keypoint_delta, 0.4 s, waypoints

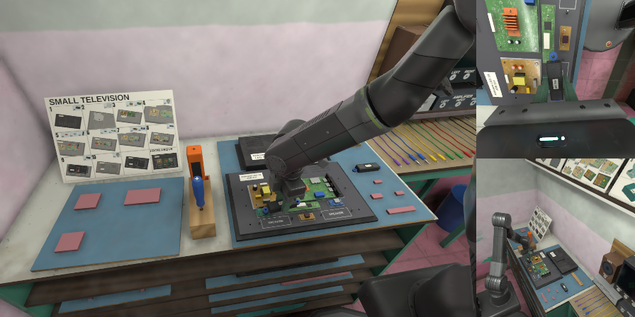R 129 540 426, 1 100 0, 29 0 -96, 27. Base. Camera 637, 0 66 75, 100 0 0

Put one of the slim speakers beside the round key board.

R486516481509500473488500524 B500500500
